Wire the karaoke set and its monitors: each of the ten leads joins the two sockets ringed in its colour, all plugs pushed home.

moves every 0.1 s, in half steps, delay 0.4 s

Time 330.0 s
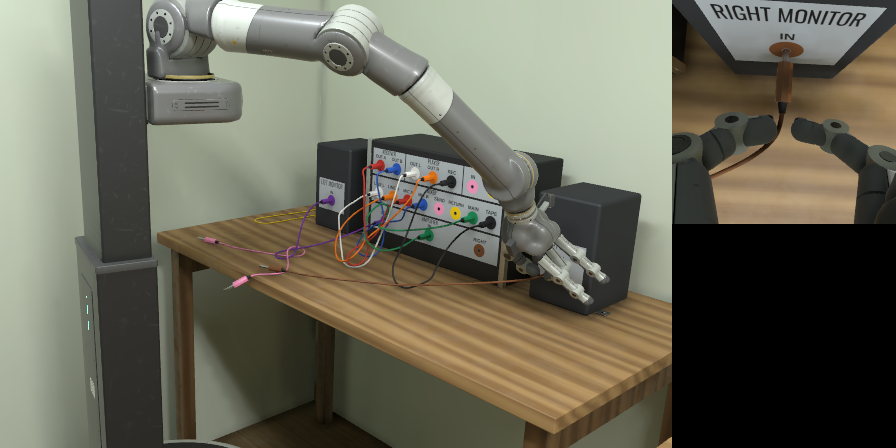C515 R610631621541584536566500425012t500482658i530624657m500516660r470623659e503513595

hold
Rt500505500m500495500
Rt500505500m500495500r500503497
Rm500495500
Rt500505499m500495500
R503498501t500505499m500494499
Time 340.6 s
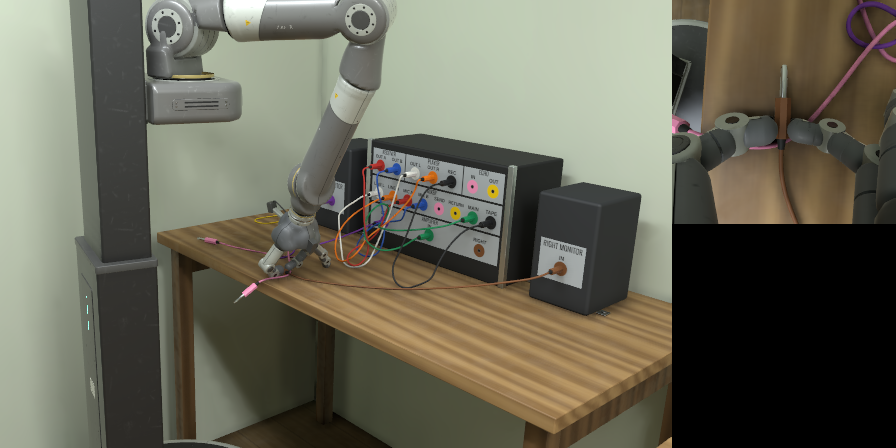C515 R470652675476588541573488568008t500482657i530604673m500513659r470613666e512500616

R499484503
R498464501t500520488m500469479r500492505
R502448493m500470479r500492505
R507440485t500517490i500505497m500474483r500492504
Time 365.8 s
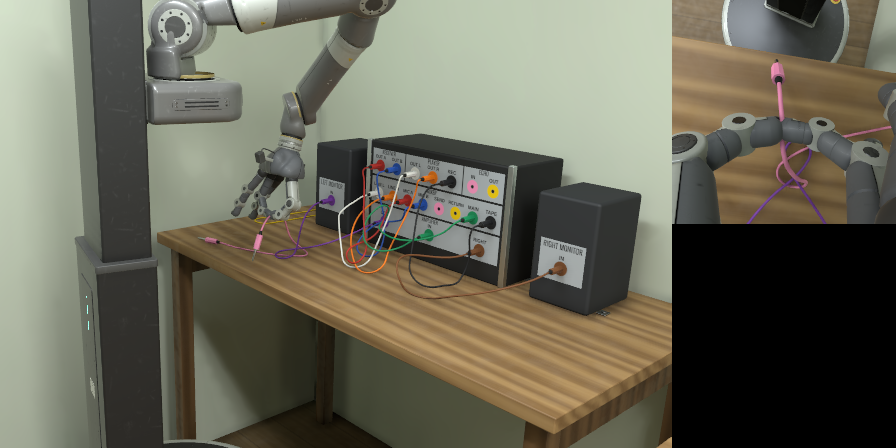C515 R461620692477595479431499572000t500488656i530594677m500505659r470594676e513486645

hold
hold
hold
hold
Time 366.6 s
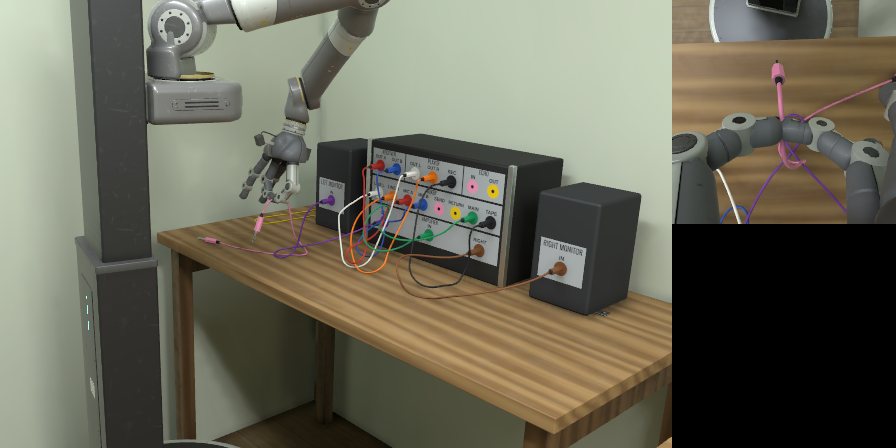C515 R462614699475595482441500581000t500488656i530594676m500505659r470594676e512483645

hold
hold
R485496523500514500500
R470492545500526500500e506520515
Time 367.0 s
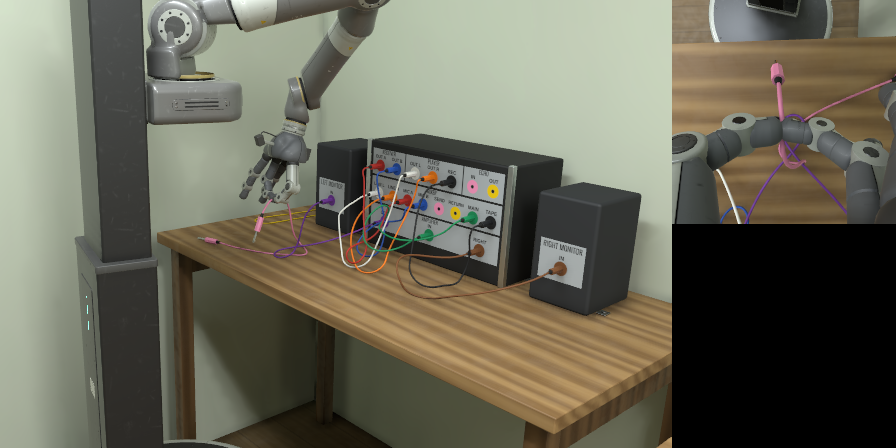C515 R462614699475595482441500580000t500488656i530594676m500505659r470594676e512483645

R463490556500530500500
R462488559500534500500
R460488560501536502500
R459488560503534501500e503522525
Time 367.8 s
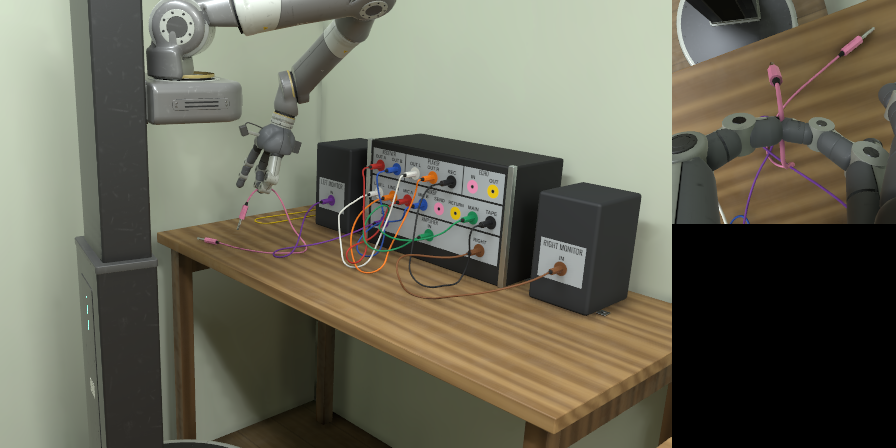C515 R451611716470595490470500596000t500488656i530594676m500505659r470594676e513488652

R458482565502534499500e493514543
R458480565500536500500e493516543
R458480565501536502500e488512547
R459478567503534501500e486508548
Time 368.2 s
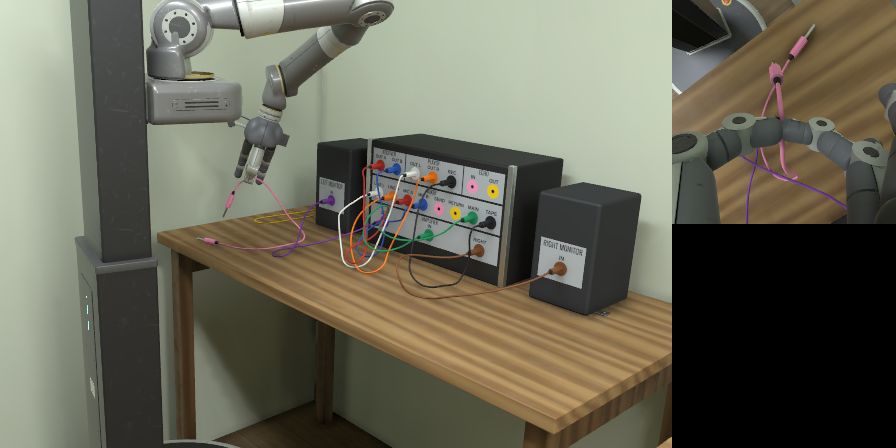C515 R440607732469595500501500600000t500488656i530594676m500505659r470594676e513492663

R457476567502534499500e482506554
R457476567502536499500e480504555
R457478567502536499500e478506555
R458478565501534502500e475502554
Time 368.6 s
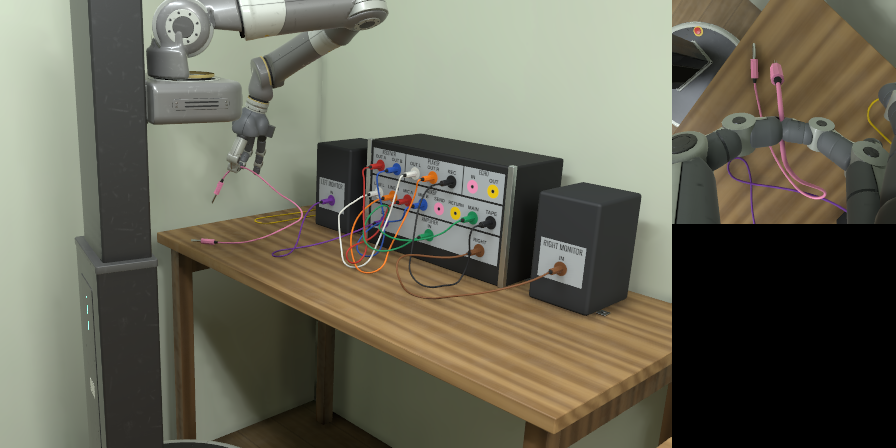C515 R432604745470595507524501597000t500488656i530594676m500505659r470594676e511494671

R462480559501530502500e474500550
R468482551502526499500e476500543
R481490529502514499500
R495496508
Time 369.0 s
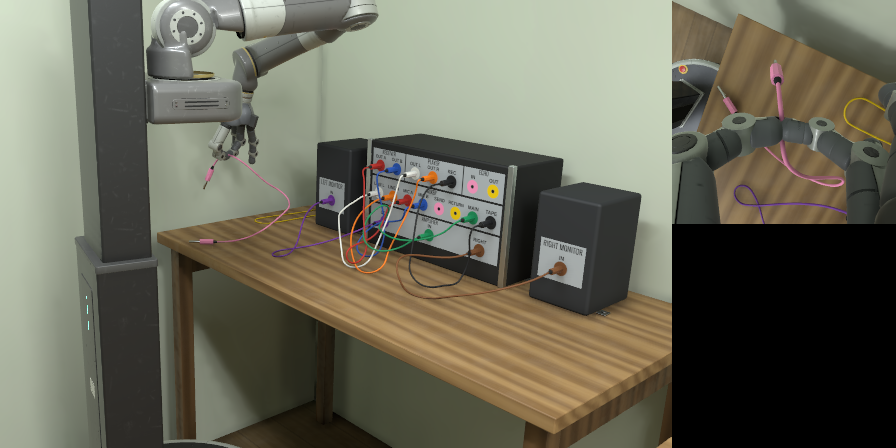C515 R422598760473595515550500587000t500488656i530594676m500505659r470594676e506496684

Rt500517489m500472478
Rt500514492i500497501m500476483r500497502
Rt500511494i500493503m500480487r500493503
Rt500508496i500496502m500485491r500495502
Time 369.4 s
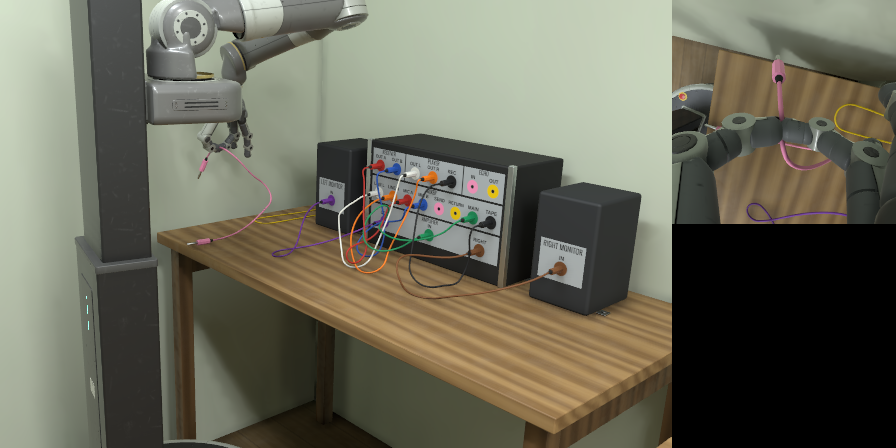C515 R416596769476595519562500578000t500488656i530594676m500505659r470594676e501496693

Ri500500501r500500499
Ri500503499r500504499
Ri500503498r500504499
R500500500500502500500i500503498r500503499
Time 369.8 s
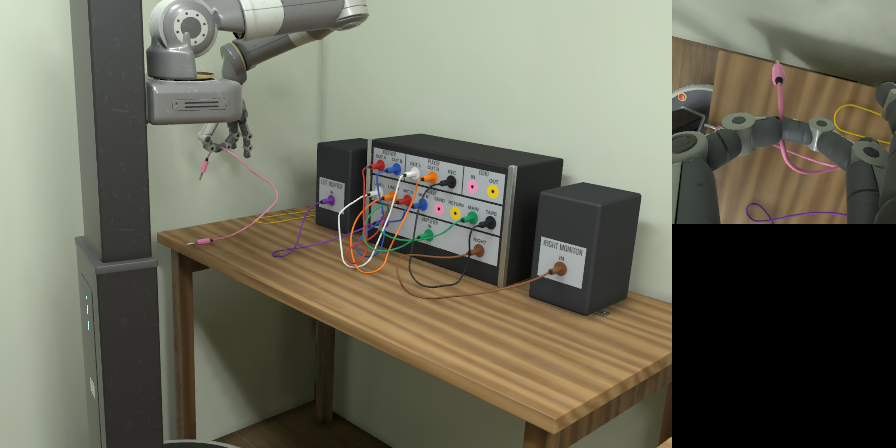C515 R416596769476595519562500578000t500487657i530590678m500505660r470590678e501496693

hold
hold
hold
Rr500501500
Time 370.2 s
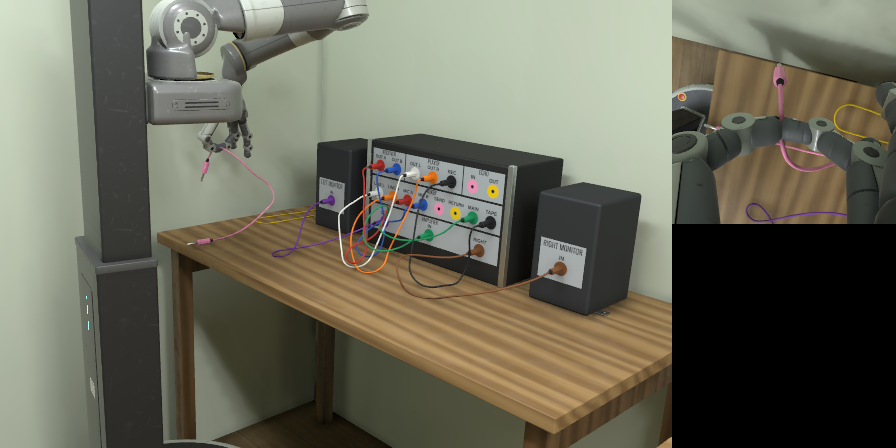C515 R416596769476595519563500578000t500487657i530592677m500505660r470593677e501496693

hold
Ri500501500
hold
hold
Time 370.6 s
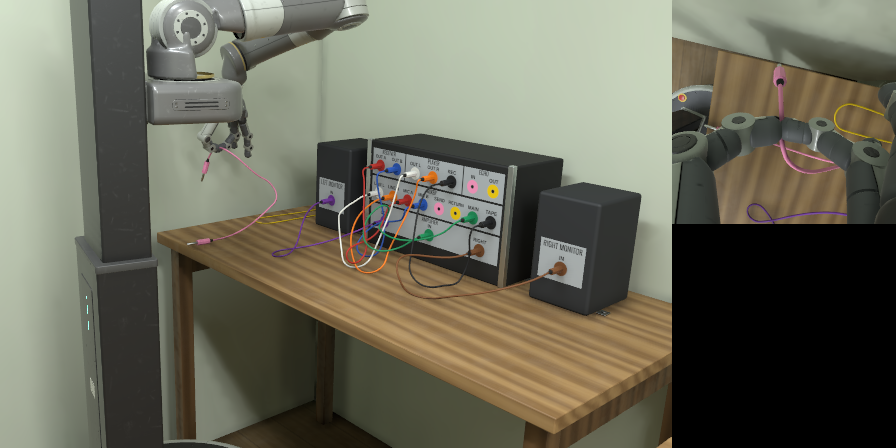C515 R416596769476595519563500578000t500487657i530594676m500505660r470594677e501496693

R519502476
R541504450501502502500
R556506432503506503500
R562508421503506503500e540498402
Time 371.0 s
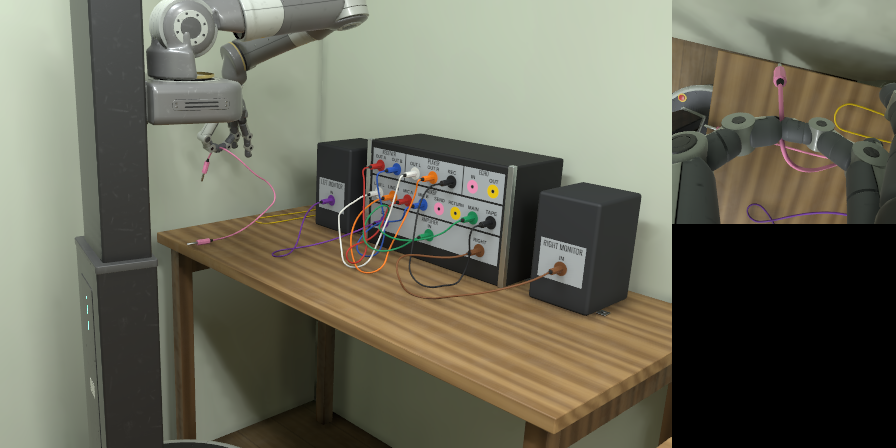C515 R417596769476595519563500578000t500487657i530595676m500505660r470595677e501496693

R562510419501506504500e535500395
R560510422501506504500t500510495m500483489e529496391
R562510421501506502500t500509495m500484490e521494390
R564510420501506502500e513492386
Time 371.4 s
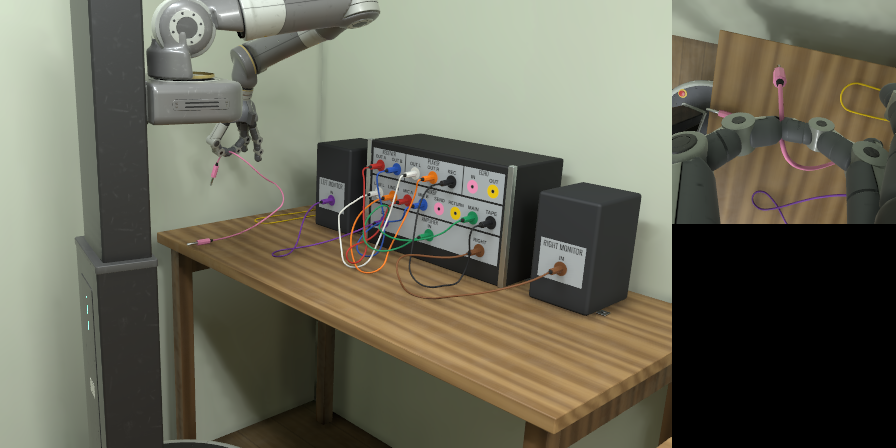C515 R426597758475594522565499576000t500487657i530595676m500505660r470595677e507494681

R562510421501506502500e506490385
R563510423501508502500
R563512423501512504500
R562512421501514504500t500511494m500481487
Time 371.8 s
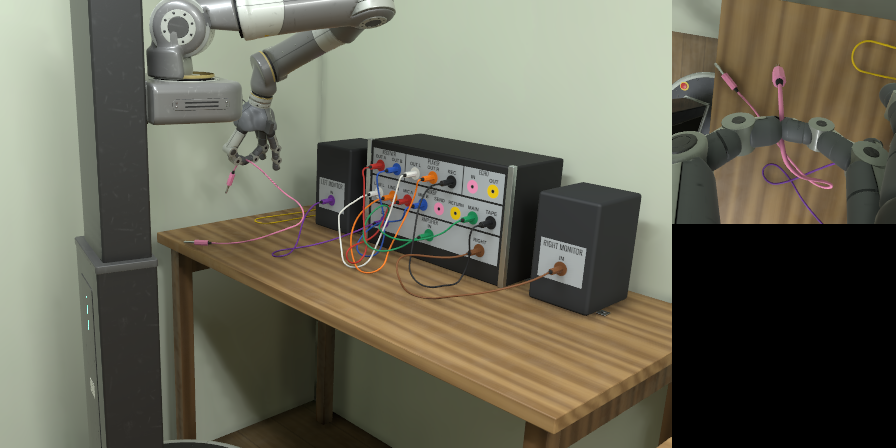C515 R440599740474594524568500573000t500487657i530595676m500505660r470595677e514493656

R562512421503516503500t500509495i500499500m500484490
R562514421503518503500e461494380
R562514421503522503500e452498383
R563514423503524503500i500501500e446494390
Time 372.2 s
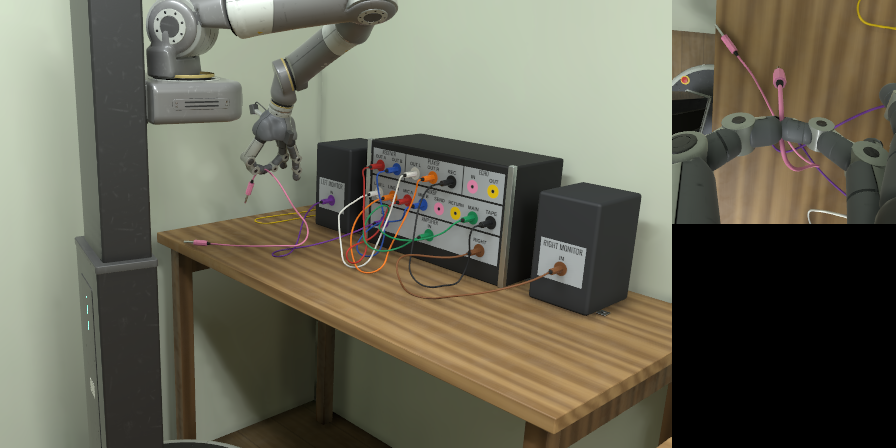C515 R454601723474592528574500567000t500487657i530595676m500505660r470595677e513491629

R562516421503524503500e441494398
R563518423503526501500e438496408
R562518426503528501500
R560520426503528501500
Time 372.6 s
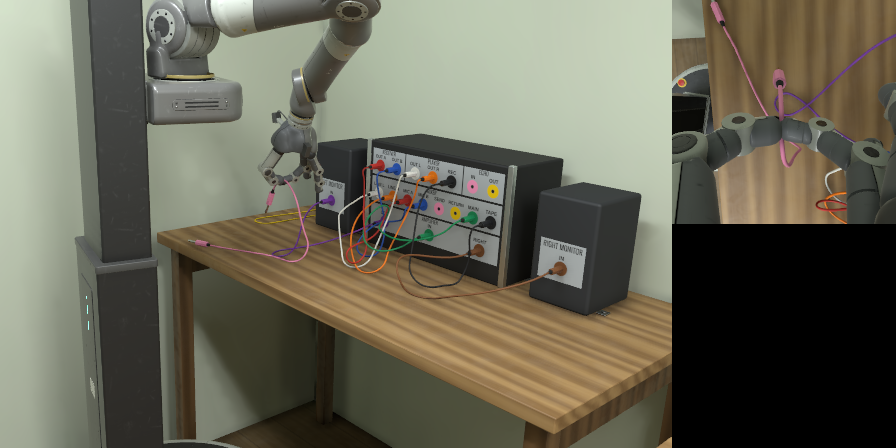C515 R468604705477591535583500555000t500487657i530594677m500505660r470595677e505489602

R558520427500528500500
R556522428497530499500e447502449
R557526430497532499500e451508454
R555528430496532500500e459506464
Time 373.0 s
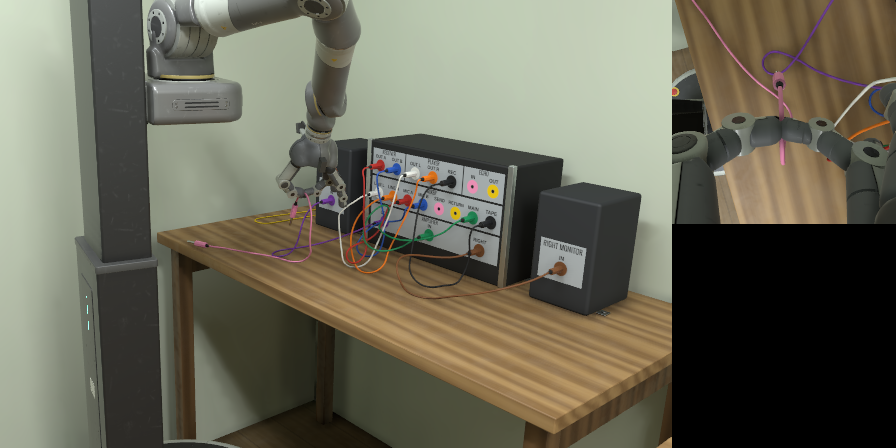C515 R483608688483589542593500537000t500487657i530595676m500505660r470595677e491489581

R556528432494534500500t500510495m500483489e466506472
R555528435493534498500t500512493m500480486e469508475
R551530436493532498500t500514492m500477483
R543534439495530498500t500516490m500474480
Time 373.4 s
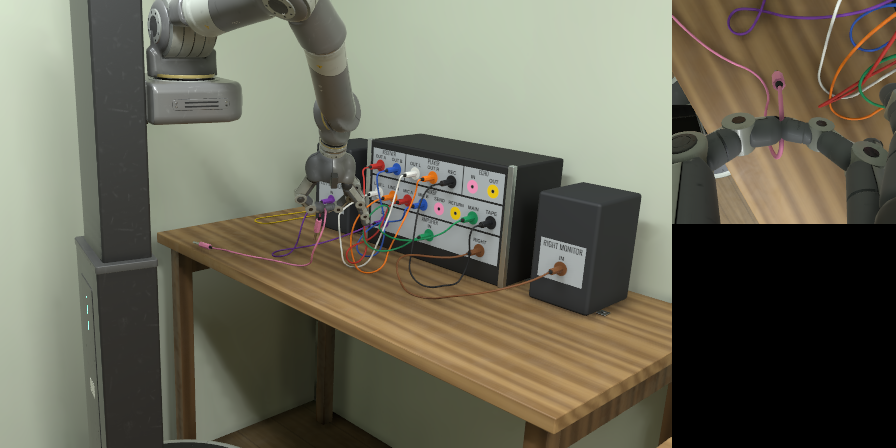C515 R497614670495590544599500511000t500487657i530595676m500505660r470595677e476490567

R528540449497520497500t500517489m500472478
R512544459497510497500t500519488m500469475
R501544468497504497500
R496542472498502494500t500516490i500498501m500473479r500498500
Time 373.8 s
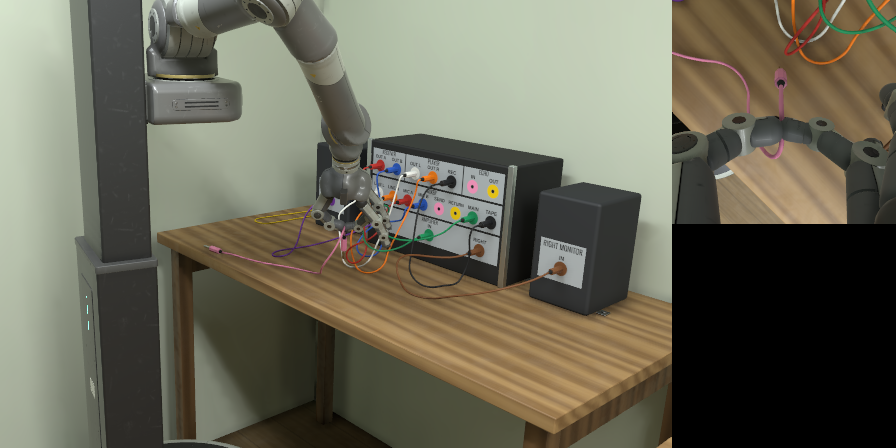C515 R507621657504592540599500489000t500488657i530595676m500505660r470595677e472492563

R494542472t500513492m500477484
R494544472499500496500t500510494i500496501m500482488r500496501
R495544474499500496500t500509496i500498500m500484490r500499501
R496542474499500496500i500501500r500501500
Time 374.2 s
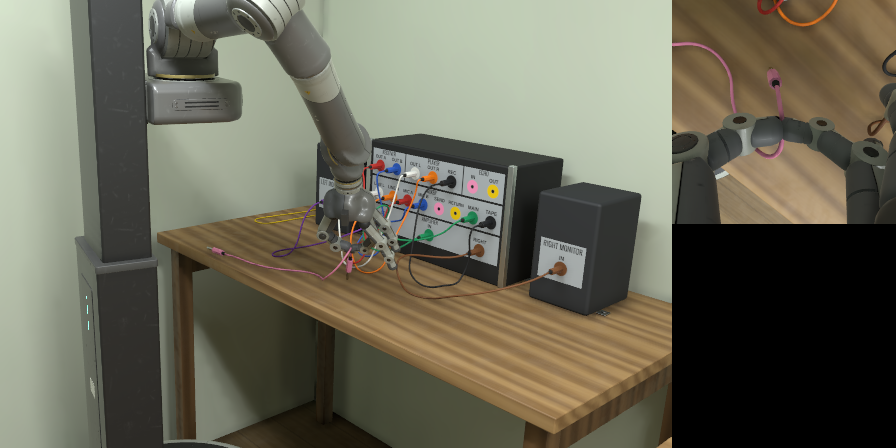C515 R510630648509592538598498481000t500488657i530595677m500505660r470594677e469497560

R494542472499500496500t500509495i500503499r500502499
R495542474499500496500r500502499
R495540476499500496500
R496534478499500496500
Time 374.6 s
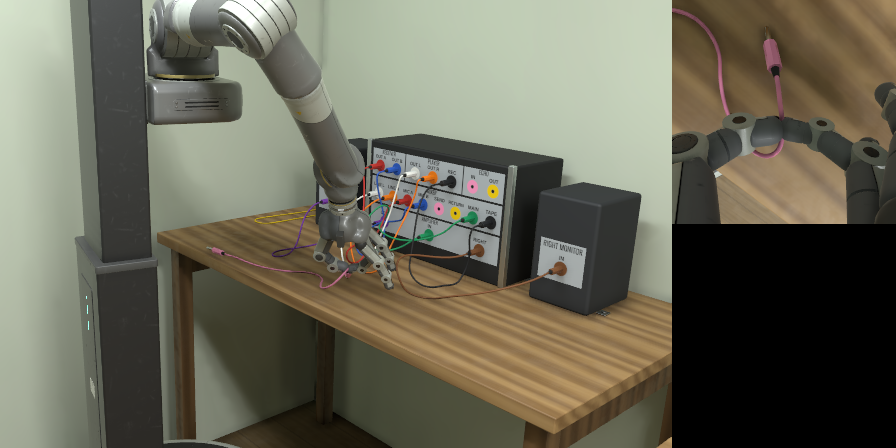C515 R509640642512592538598495481000t500488657i530591678m500505661r470592677e466504558

R495522487t500510494m500482488
R497514493t500512493i500501499m500479485
Rt500514491m500476482
Rt500516490m500474480
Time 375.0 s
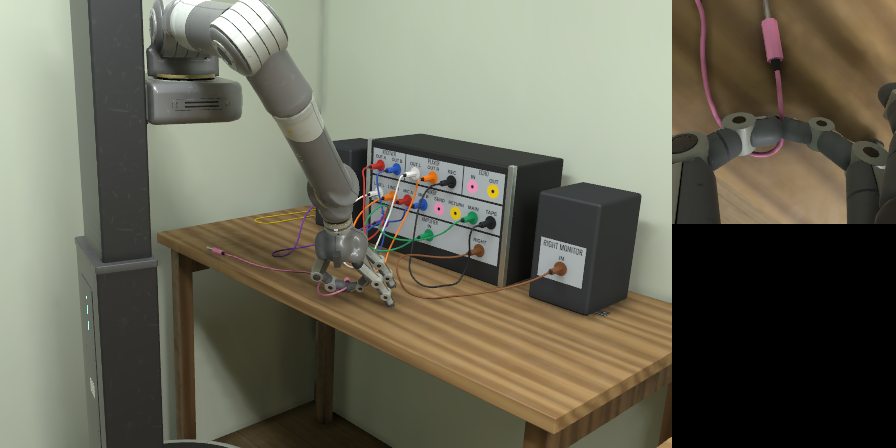C515 R508649637515592537598491482000t500487657i530594677m500505661r470597675e462511556

Rt500518488m500471477r500496502
Rt500519487m500469474
hold
hold
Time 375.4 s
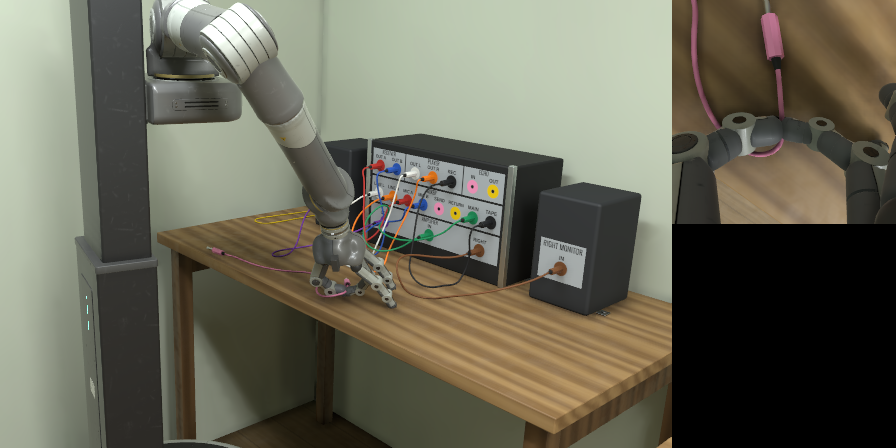C515 R508650636518592536598488483000t500488657i530594676m500505661r470599674e459514554

hold
R500500500500500500500
hold
Rr500497502
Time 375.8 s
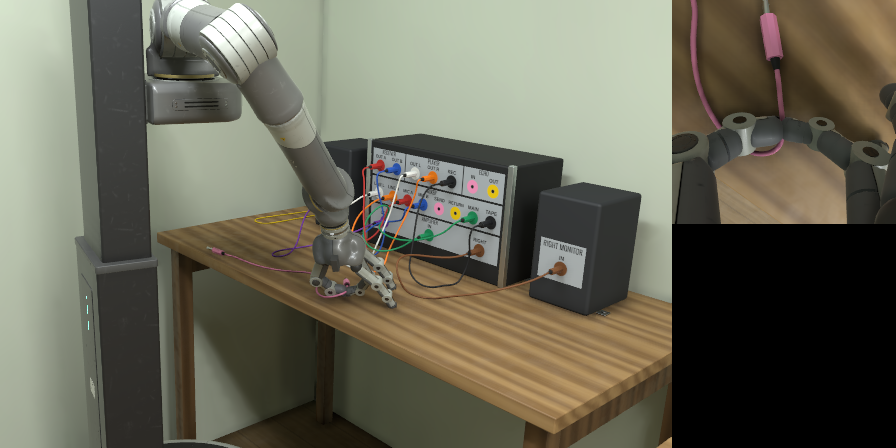C515 R508650636518592536598488483000t500488657i530595676m500505660r470599674e459514554

hold
R500500500500500500500
hold
hold
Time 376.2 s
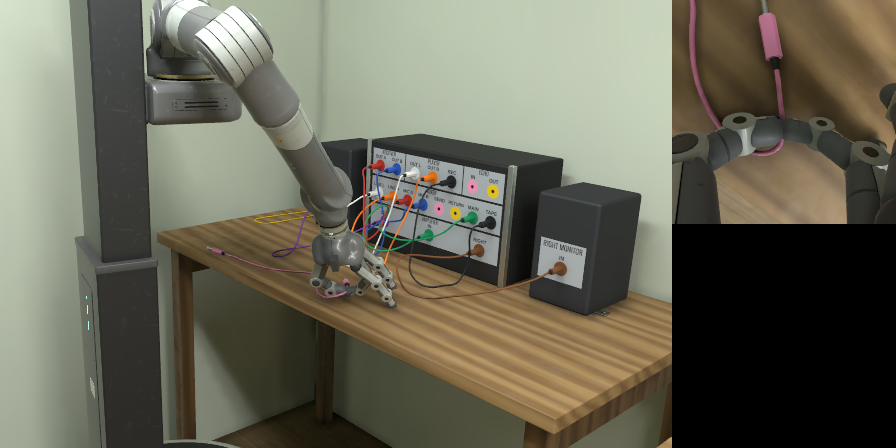C515 R508650636519591536598487483000t500488657i530595676m500505660r470598675e457515554

hold
hold
Rt500515490i500504499m500474479r500501499
Rt500503496i500513493m500493491r500512493
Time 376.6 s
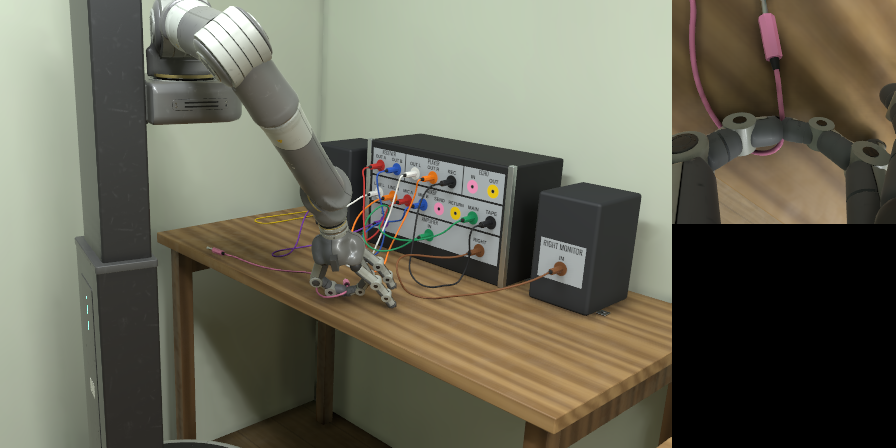C515 R508650635519591536598486483000t500488657i530595676m500505660r470597675e457515554

Rt500489501i500523486m500514498r500523486
Rt500485501i500520487m500521500r500517489
Rt500483503i500514490m500521501r500515488
Rt500489501i500509493m500512501r500505495
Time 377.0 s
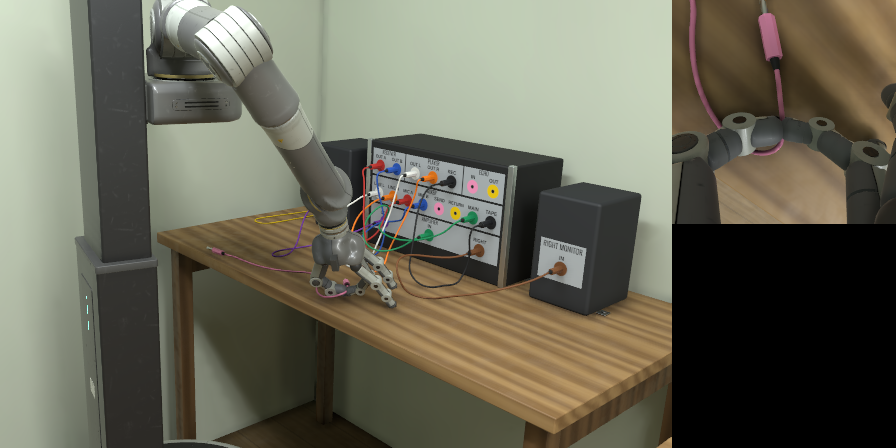C515 R508650635519591536598486483000t500488657i530597675m500505660r470598675e457515554

Rt500496500i500506495m500503500r500505496
Ri500504497m500499500
Rt500501500r500505496
Rr500505495
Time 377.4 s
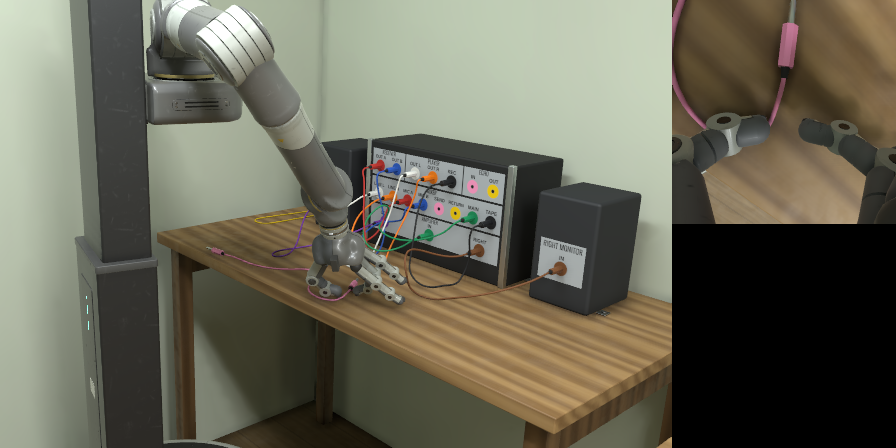C515 R508650636519591536598486483028t500474658i530620661m500525660r470617664e457515554

Rr500504496
Rr500504496
Rr500503497
hold
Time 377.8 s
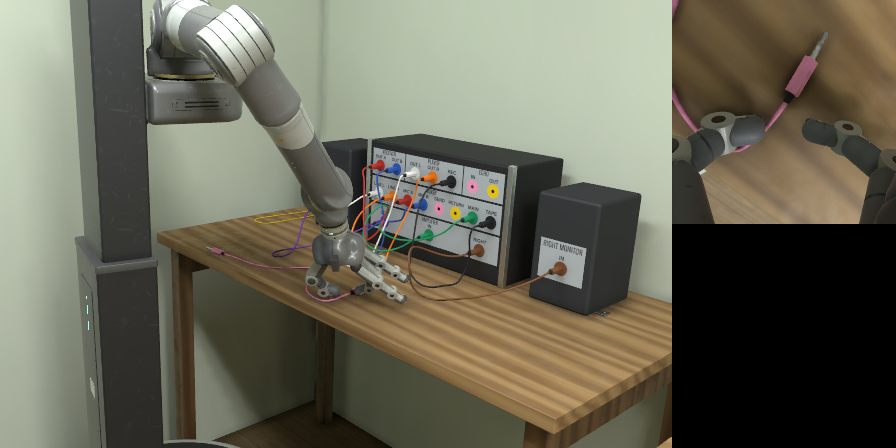C515 R508650636519591536598487483031t500472657i530625657m500526660r470621660e457515554

Rr500504496
R498488501m500499500
R494470502t500506498i500498502m500491497r500503497
R497450499502500499500t500504500i500500499m500497500r500505496
R505434496504498500500t500505498i500499501m500493497r500504497
R514444493506498500500t500511496i500497503m500484493r500500499
R524470491510500498500t500501500i500502498m500498500r500503497
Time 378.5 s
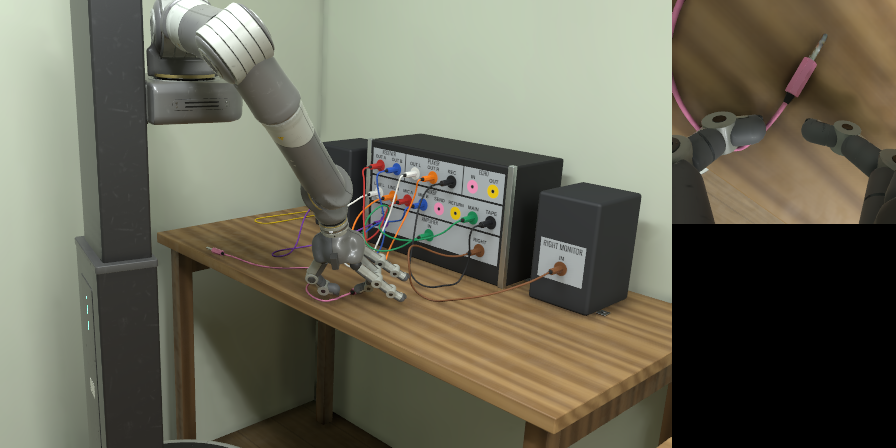C515 R508648636519591536598487483029t500472657i530625657m500525660r470620661e457514554

R525490493511500500500t500504499i500499500m500493499r500498502
R523498493511502500500t500495503i500504497m500510505r500504497e539468524
R522498500510506498500e519486512
R518494504509510496500e500502500
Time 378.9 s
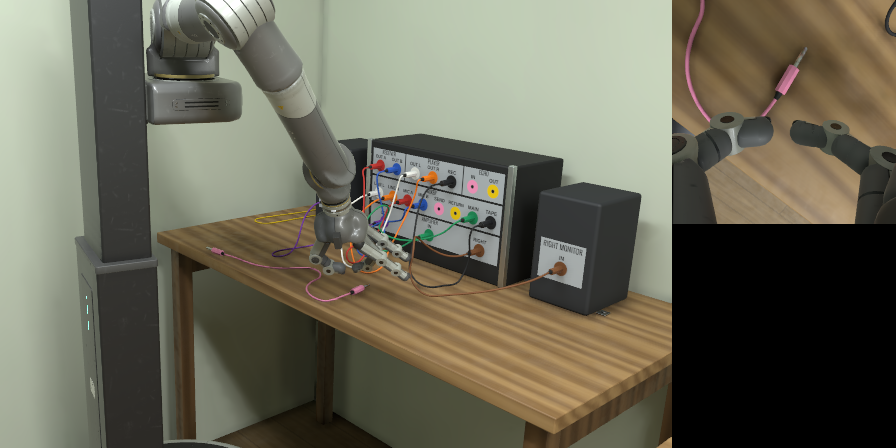C515 R510635634519589540598487483007t500481655i530621660m500511655r470621660e459498555

R512490508510514498500e483512489
R507490512510514498500e470522482
R499490515507514497500e443540468
R495490515506516498500e416564459
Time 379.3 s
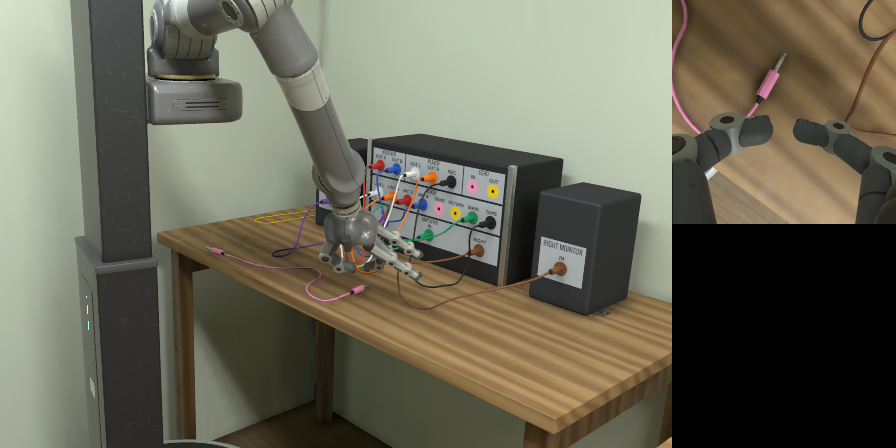C515 R515634634522586546597487478020t500477658i530624657m500520659r470624658e464494558

R493492511504520499500e409578463
R488494509502522499500
R486498507500522500500e427560482
R479504506498524501500e461532493
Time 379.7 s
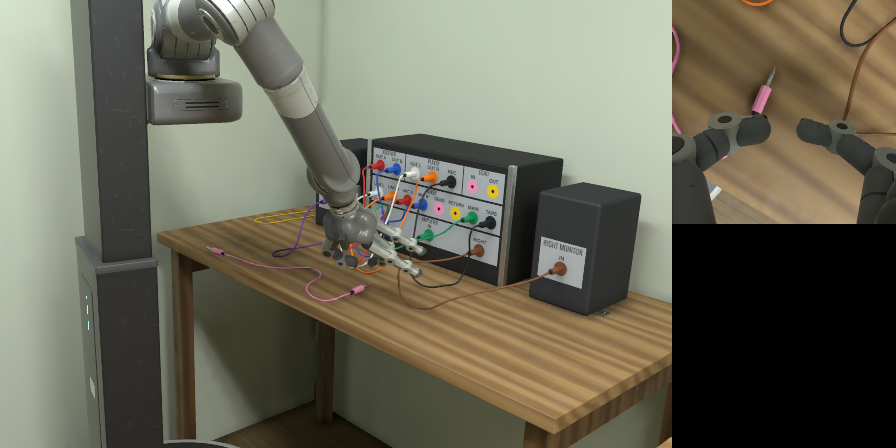C515 R516632637527583548594488468022t500476658i530624657m500521660r470624657e457499554

R475510501494526502500e482514496
R470516500493528505500e493512498
R471520496494530507500e498516501
R478520493496522506500e499518503
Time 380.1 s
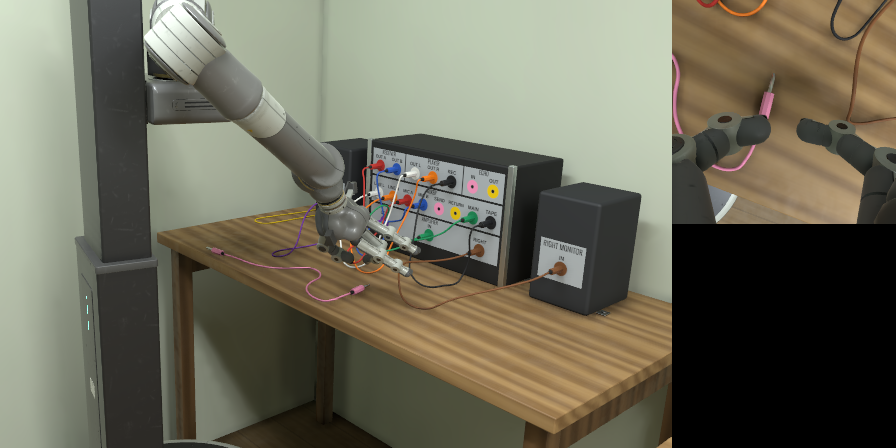C515 R513632638535583544587488452022t500476658i530624657m500521660r470624657e439515548

R490512495497510503500
hold
hold
R503502503
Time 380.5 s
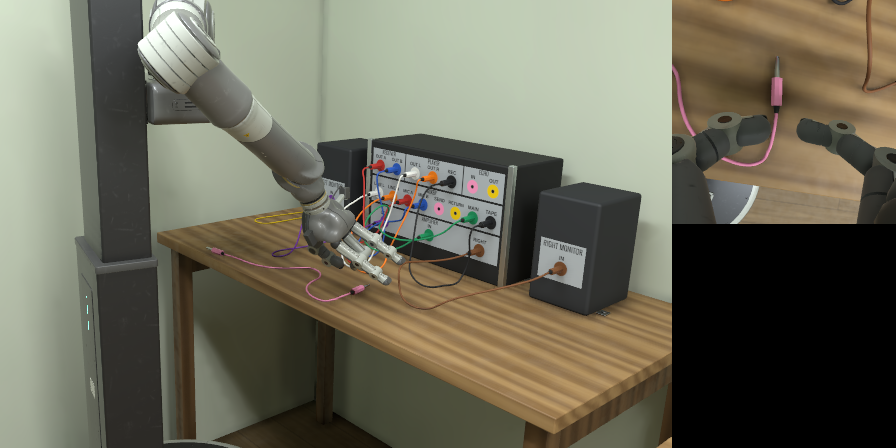C515 R507635638540586532575489435022t500476658i530624657m500521660r470624657e436518548

R513520512499494503500
R523540521499488503500
R528552528499484503500
R524554525497486503500e567528524
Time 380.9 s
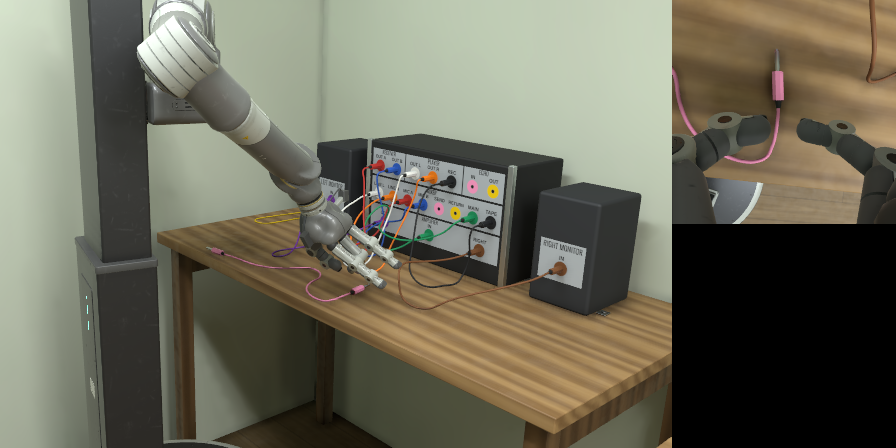C515 R507637637540587530574489433022t500476658i530624657m500521660r470624657e436520548

R515546516498490501500e543524518
R505536507e517524511
R500518500e499516503
R499506498
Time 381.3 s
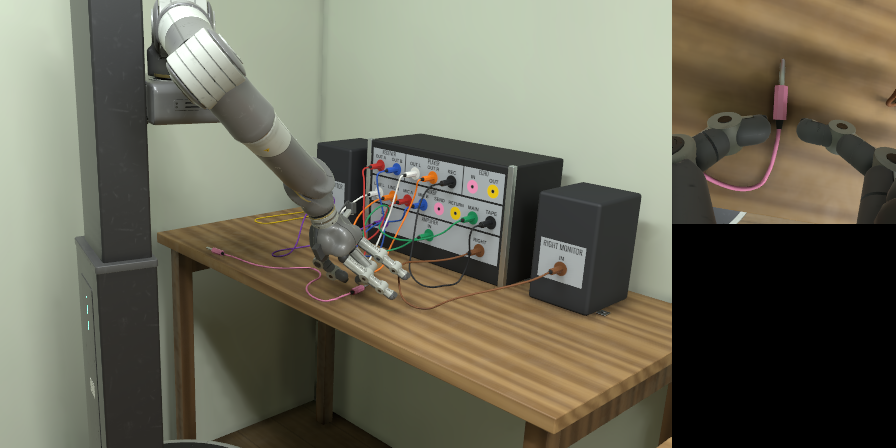C515 R512647643535588533581490442022t500476658i530624657m500521660r470624657e450526552

hold
hold
Rt500504501m500496500
hold
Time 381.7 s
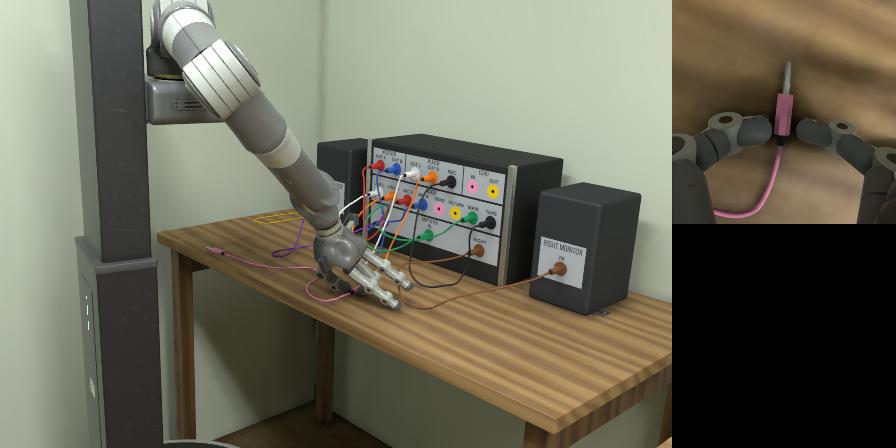C515 R513652644534588534582490443021t500477656i530624657m500521660r470624657e452529554

Rt500504501m500496500
Rt500503501m500496500
Rm500496500
Rt500497501m500496500
Rt500501500i500499501m500495498
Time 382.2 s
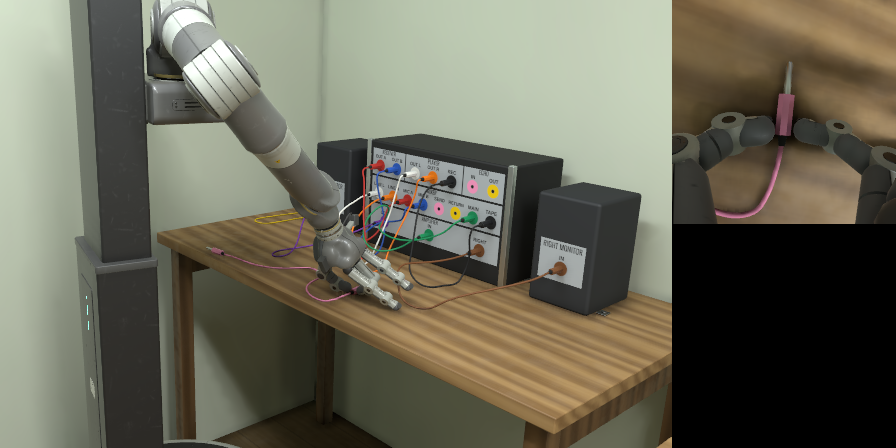C515 R512652644534588534582490443015t500480656i530624657m500518660r470624657e452529554

Rt500510495i500494505m500483490r500497503
Rt500517491i500493506m500473482r500493506
Rt500519489i500492506m500471479r500491508
Rt500519489i500492506m500470479r500492506
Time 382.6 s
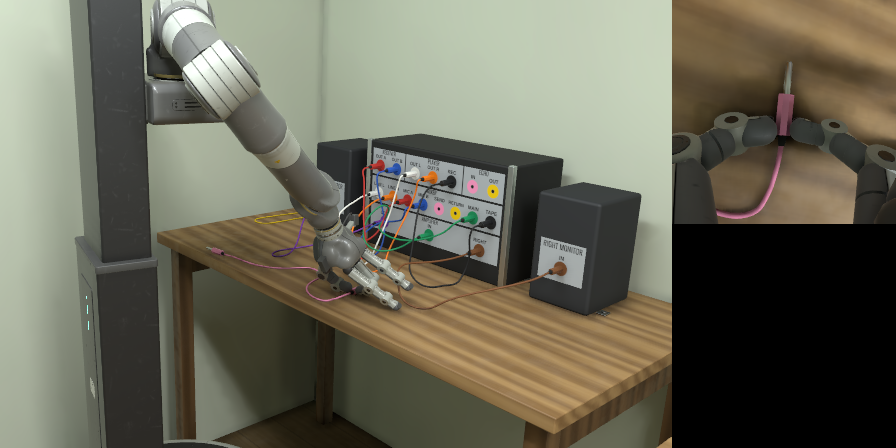C515 R513652644534588534582490443010t500481657i530624657m500515660r470624657e452529554

Rt500520489i500492506m500470478r500491507
Ri500492505m500469477r500491507
Rt500520488i500492505r500492506
Rt500520488i500492505
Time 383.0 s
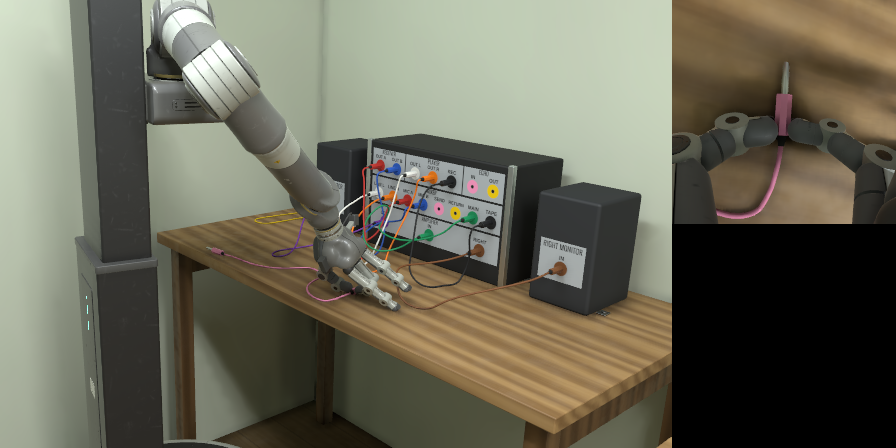C515 R513652644534588533582490443008t500483657i530615664m500513660r470618663e452529553

Ri500492505m500468476r500493505
Ri500492505
hold
hold
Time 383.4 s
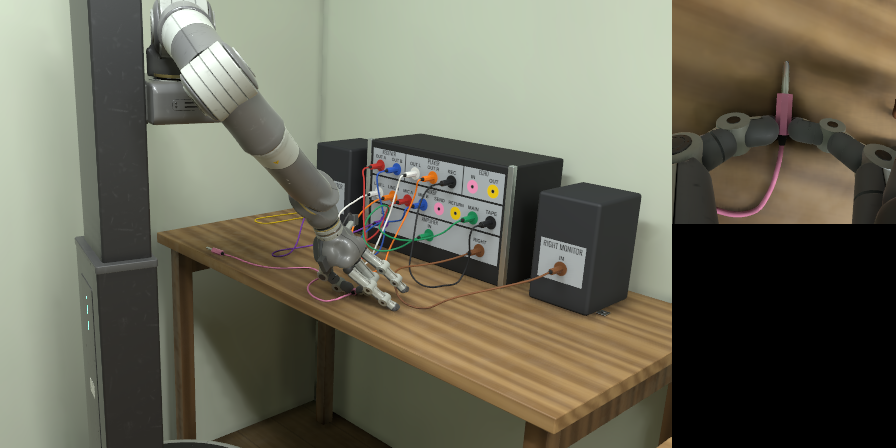C515 R513652643535588532581488443007t500483657i530607670m500514660r470615665e451529553

hold
Ri500500499r500492505
R497492499
R496470495501500504500i500499500
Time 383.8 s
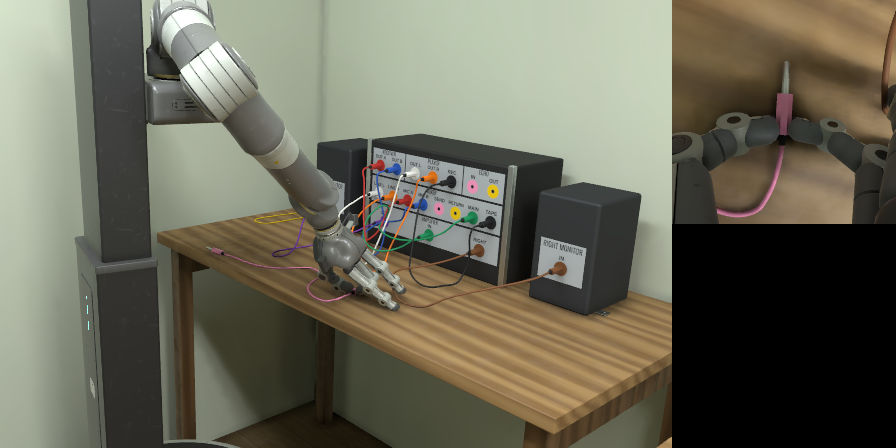C515 R513652643535588533582488443007t500483657i530598675m500514661r470615665e451529553

R500440494501496504500t500520487i500497501r500492505
R507412491499488503500t500518489i500495502m500471479r500492505e537382503
R519402495497482503500t500515492i500493503m500475484r500492505
R532406501495478504500i500497501r500493504e557366532
R538416509495476504500t500517490m500472481r500496502e558378547
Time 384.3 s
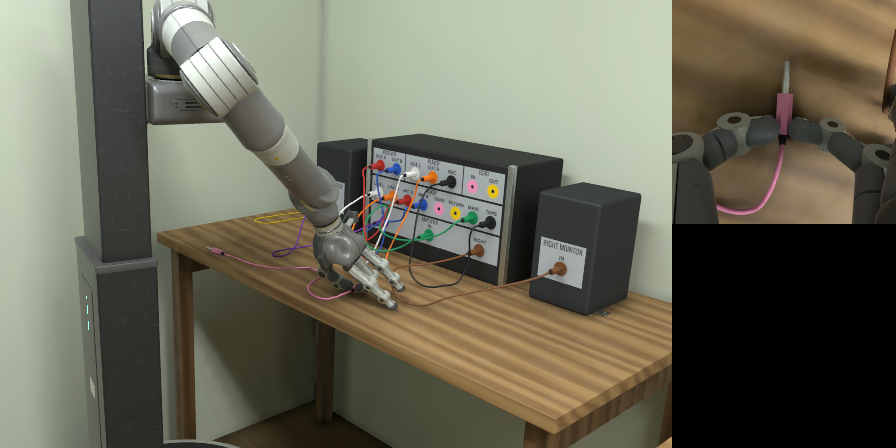C515 R512647643534588533582489444007t500484658i530598675m500514661r470608669e452521552

R540428515494478502500t500518488i500502499m500469478r500499500e566376563
R541438519496480501500t500520486m500467474r500499500e563388572
R536446523496484501500t500519487m500468476r500498500e554404576
R533450524498488501500t500516490i500499500m500473481r500496501e541418570
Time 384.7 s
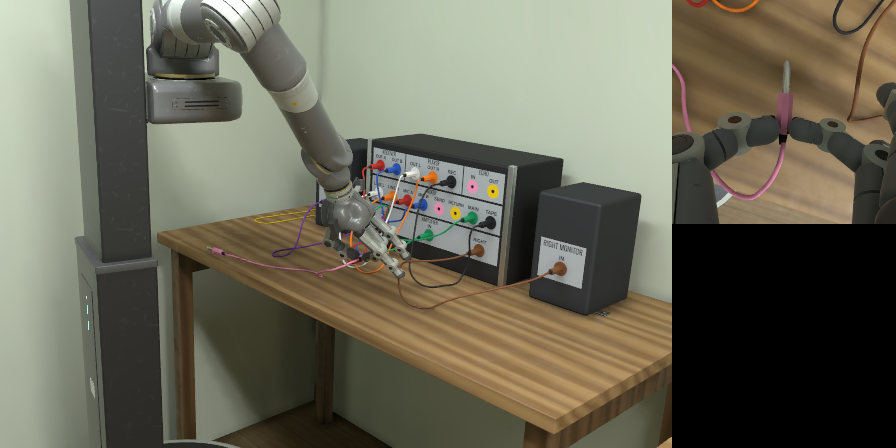C515 R516629642529590534588489454007t500484658i530592677m500514661r470600674e460499556

R527454526500490500500t500513492i500497501m500477485r500494502e525438555
R525452531500494500500t500510494i500498501m500482489r500495502e509458535
R522446541i500500501r500498501
R521444550503502501500i500502500r500501500
